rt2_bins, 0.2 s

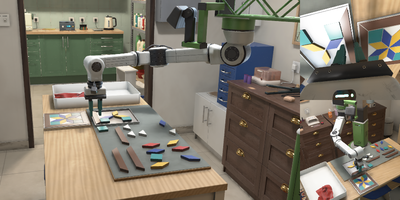R 777 440 47, 0 0 -100, 50 87 0, 29. Base. Camera -450 1380 565, 66 -70 -28, -72 -69 2

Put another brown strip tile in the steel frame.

0 128 128 129 128 128 128 176 128 128 128
